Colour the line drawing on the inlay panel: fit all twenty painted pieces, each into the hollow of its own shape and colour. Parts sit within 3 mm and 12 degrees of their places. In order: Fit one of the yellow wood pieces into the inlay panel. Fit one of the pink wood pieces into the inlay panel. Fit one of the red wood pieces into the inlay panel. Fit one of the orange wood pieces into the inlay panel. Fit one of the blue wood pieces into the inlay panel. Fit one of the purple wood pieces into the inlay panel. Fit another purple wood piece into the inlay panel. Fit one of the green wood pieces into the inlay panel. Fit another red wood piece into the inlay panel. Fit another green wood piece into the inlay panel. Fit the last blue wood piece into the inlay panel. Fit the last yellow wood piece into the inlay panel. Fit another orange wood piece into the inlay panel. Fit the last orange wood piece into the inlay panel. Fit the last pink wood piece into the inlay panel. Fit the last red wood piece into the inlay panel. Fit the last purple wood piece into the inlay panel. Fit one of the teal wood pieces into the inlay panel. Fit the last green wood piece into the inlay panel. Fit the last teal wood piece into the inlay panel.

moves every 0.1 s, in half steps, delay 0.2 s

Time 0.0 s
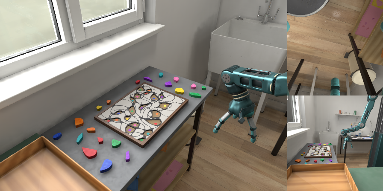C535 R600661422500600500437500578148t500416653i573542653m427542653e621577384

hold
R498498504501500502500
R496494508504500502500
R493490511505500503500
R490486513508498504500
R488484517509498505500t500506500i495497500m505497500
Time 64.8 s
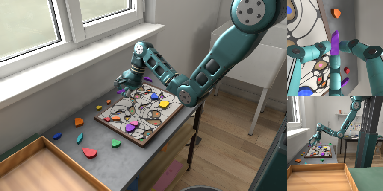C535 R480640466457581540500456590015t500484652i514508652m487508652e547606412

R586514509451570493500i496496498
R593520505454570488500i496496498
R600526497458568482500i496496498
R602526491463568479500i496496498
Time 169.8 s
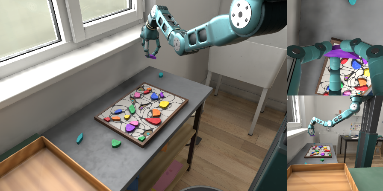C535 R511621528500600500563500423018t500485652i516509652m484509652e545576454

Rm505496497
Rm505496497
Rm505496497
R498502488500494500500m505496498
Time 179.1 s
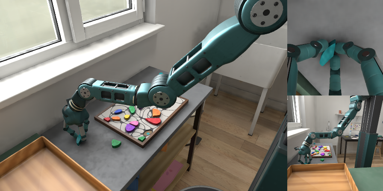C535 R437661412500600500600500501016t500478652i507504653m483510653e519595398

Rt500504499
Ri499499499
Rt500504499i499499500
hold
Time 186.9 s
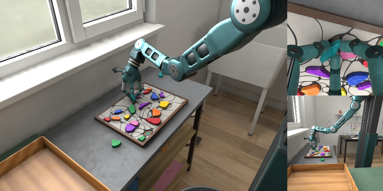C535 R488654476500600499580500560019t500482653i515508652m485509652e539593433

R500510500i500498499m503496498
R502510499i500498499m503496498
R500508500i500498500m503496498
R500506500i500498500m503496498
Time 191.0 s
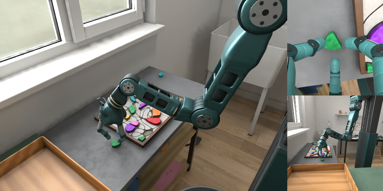C535 R475654403500600500599500516037t500473653i523513653m477513653e554612390

hold
R500512500
R498524501
R501526502
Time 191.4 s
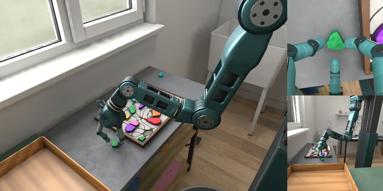C535 R474654402500600500599500516037t500473653i523513653m477513653e554612390

R501520502t500503500i498499500m502499500
R500514500t500505498i495497498m505497498
R500510500t500502500i498499500m502499500
hold
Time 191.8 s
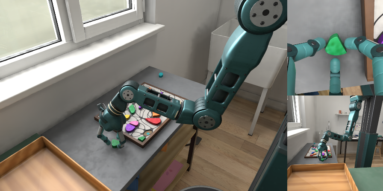C535 R474659402500600500599500516036t500474653i523513653m477513653e555613390

hold
Rt500503500i497499500m502499500
Rt500506500i495497500m504497500
Rt500506500
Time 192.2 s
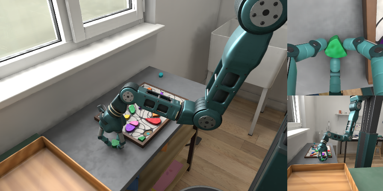C535 R474660402500600500599500516032t500476653i521512653m479512653e555613390

Rt500502499i498499499m501499499
Rt500504498i495497497m505497498
hold
hold
Rm504498498
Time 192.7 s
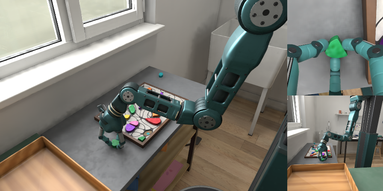C535 R474660402500600500599500516027t500479653i519511653m481511653e555613390

hold
hold
R500474500
R500446500
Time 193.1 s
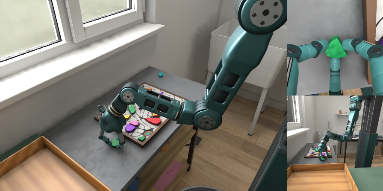C535 R474660402500600500599500516027t500479653i518511653m481511652e555613390

R500420503
R501406504500502500500
R500396510500504500500
R502394516499506498500
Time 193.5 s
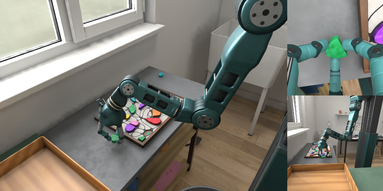C535 R474651402500600500599500516027t500479653i518511653m481511652e553612390

R505396526499508498500
R509400537499510498500
R513408551500514497500
R517420566500520497500
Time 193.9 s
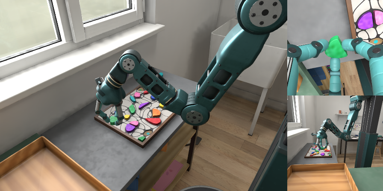C535 R475629406499600500599501512027t500479653i518511653m481511652e544610393

R522442582500526500500
R524464595500528500500
R525482603502530499500
R526494604500530497500
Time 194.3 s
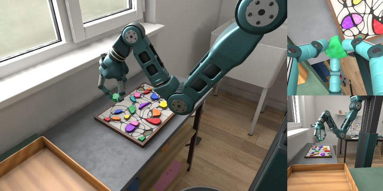C535 R478612419499600499600501498027t500479653i518511653m481511652e535605402

R526500604502530499500
R526502604502528499500
R526500604500526500500
R528500606500526500500
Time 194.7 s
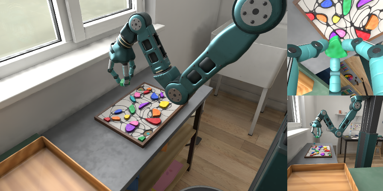C535 R484610441500600499597500476027t500479653i518511653m481511652e536602412

R529500604503526500500
R528500603503524500500
R525500603503522500500
R525500603502522499500
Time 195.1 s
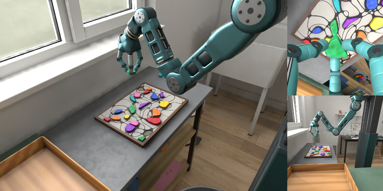C535 R489610463500600499591499458027t500479653i518511653m481511652e537599422

R527500601502520499500
R524500595501518502500
R521500581501514502500
R516498562503512500500
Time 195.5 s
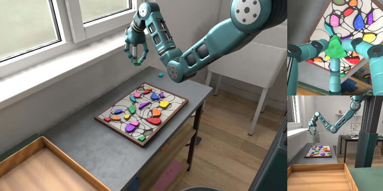C535 R495610485501600499583499444027t500479653i518511653m481511652e539592433

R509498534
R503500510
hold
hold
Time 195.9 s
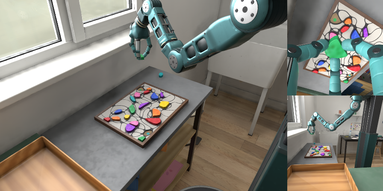C535 R498610499500600499578499437027t500479653i518511653m481511652e540588440

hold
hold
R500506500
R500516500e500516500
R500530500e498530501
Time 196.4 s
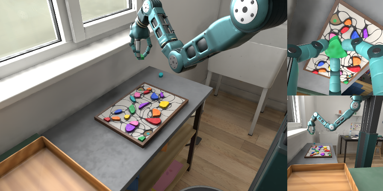C535 R498610499500600500578500437027t500479653i518511653m481511652e540588439

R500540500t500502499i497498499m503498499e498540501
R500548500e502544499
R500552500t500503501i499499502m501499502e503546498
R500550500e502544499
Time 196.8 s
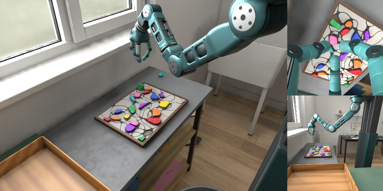C535 R498616499500600500578500437018t500483652i514508651m484509651e540593439

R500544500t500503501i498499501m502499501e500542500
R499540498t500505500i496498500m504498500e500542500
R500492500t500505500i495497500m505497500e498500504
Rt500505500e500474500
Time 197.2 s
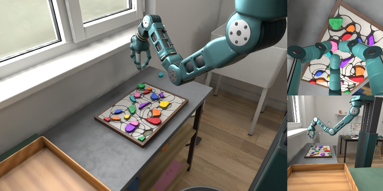C535 R498627499500600500578500437015t500485653i513508653m486508653e540603439

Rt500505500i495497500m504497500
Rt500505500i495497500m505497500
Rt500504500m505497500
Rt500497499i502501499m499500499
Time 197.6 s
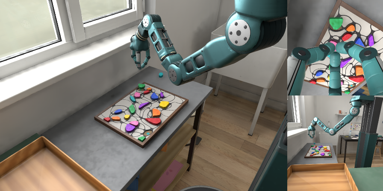C535 R498625499500600500578500437003t500492653i508505653m490506653e540601439

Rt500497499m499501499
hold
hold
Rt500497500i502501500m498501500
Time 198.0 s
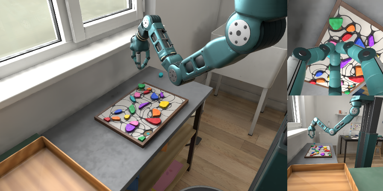C535 R498626499500600500578500437003t500490653i508505653m492505652e540602439

Rt500492500i507504500m493504500
Rt500487500i511507500m488507500
Rt500487500i512507500m488507500
hold
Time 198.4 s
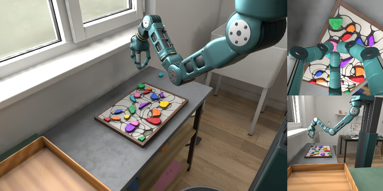C535 R498626499500600500578500437009t500487653i511506652m489506652e540602439

hold
hold
hold
hold
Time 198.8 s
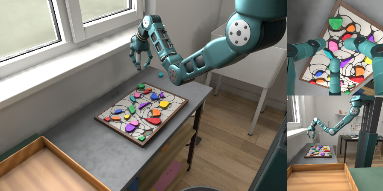C535 R498626499500600500578500437036t500474653i523513652m478513652e540602439

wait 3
R503506500500482500500t500499500i501500500m499501500
R504514499500460500500
R515522493500440500500
R526528487500428500500
R528534488498422501500
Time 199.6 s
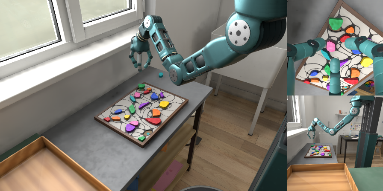C535 R499627499500600500586500448038t500473653i523513652m477513652e541602439

R523540490498420501500
R518548494500418500500
R512554498500420500500
R497552510498434501500
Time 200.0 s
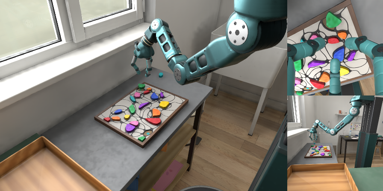C535 R504634496500600500600500501038t500473653i524514652m476514652e546602441

R481546521498448501500
R473540524500462500500
R476532521502472499500
R483526514500482500500
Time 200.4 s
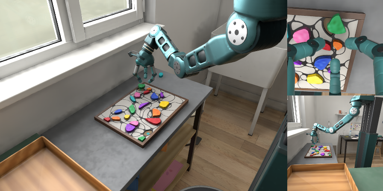C535 R504645498500600499588500548038t500473653i524514652m476514652e545596447

R489520509501488502500
R495512504501494502500
hold
hold
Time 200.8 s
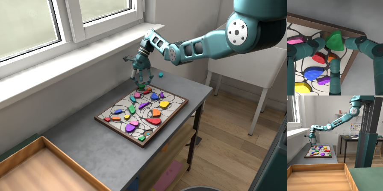C535 R500651501500600500579500561038t500473653i524514652m476514652e541586452

R500510500500502500500
R500520497500504500500
R500522497
R500520497t500502500i498499500m502499500
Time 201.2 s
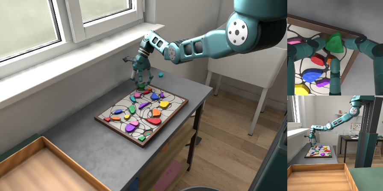C535 R499652501500600500579500562038t500473653i524514652m476514652e540586453

R500514500t500503499i496498499m504498499
R500508500t500502500i498499500m502499500
Rt500503499i497498499m503498499
Rt500503499i497498499m503498499
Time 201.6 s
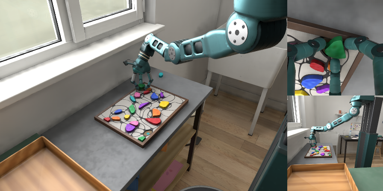C535 R499656501500600500579500561035t500474652i522513652m478513652e540585453

Rt500503499
R500502500
Rm502499499
hold
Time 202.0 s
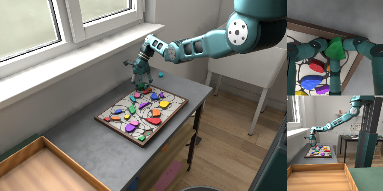C535 R499657501500600500579500561030t500477652i520511651m480511652e540585453

hold
R500480500
R500462500499506498500
R499464498500528500500
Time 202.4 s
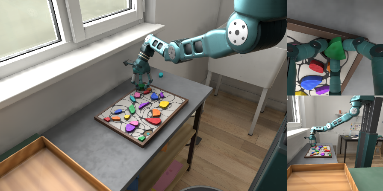C535 R499657501500600500579500561029t500477652i520511651m480511651e540585453

R498482494500554500500
R498496491500570500500
R497500492500576500500
R497504492500576500500
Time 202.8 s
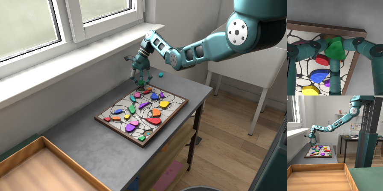C535 R499651501500600500590500544029t500477652i520511651m480511651e542593448

R497508492500574500500
R497518492500566500500
R498526494500552500500
R498528497502536499500
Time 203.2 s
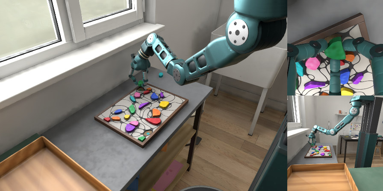C535 R499651499500600499600500490029t500477652i520511651m480511651e545604439

R499526498502522499500
R499518498
R502508499
R503508498500500500500i497498499
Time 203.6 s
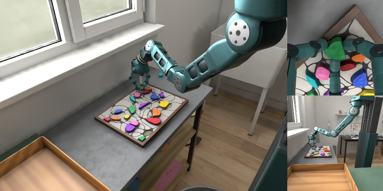C535 R498656498500600500593500462029t500477651i520511651m480511651e545608434

hold
hold
R502506499499508498500
R503508498498514497500
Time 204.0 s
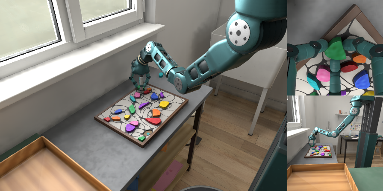C535 R498657498499600501592501461029t500478651i520511651m480511651e545608433

hold
R503510500499504498500
R503510500
R504508499
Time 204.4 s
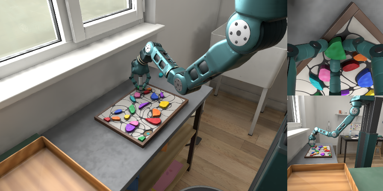C535 R498657498499600500589501455029t500478651i519511651m480511651e545609433

hold
hold
hold
R503504500
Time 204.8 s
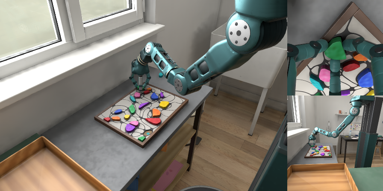C535 R498657498499600501589501454028t500478651i519511651m480511651e545609433

hold
R504508499
R506510501
R506512501
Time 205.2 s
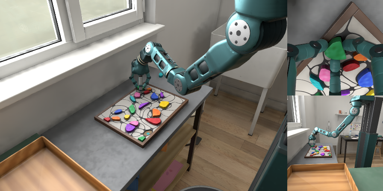C535 R498657498499600500589501454029t500478651i519511651m480511651e545609433

hold
hold
R506510501
hold
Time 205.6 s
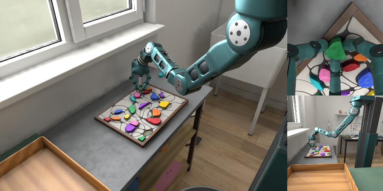C535 R498657498498600501589502454028t500478651i519511651m480511651e546609433

hold
Ri498500500m501500500
Ri499500500
Rt500499500i501500500m499501500
Rt500498500i502501500m498501500
Rt500497500i502501500m498501500
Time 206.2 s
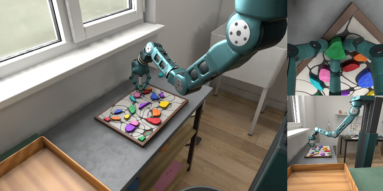C535 R498657498498600501589502454029t500478651i520511652m480512652e546609433

Rt500497501i502501500m498501500
Rt500496501i502501500m498501500
Ri503502500m498501500
Rt500496501m498501500
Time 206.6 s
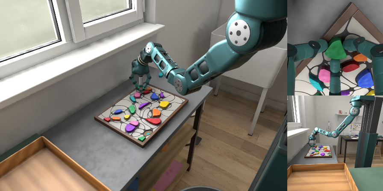C535 R498657498499600501589501454031t500477650i521512651m479512651e546609433

Rt500496502
Rt500495502
hold
Rt500495502i500500501
R503496500t500494502i499500500m501500500
R503474500t500494503
R501444504499502498500t500497502
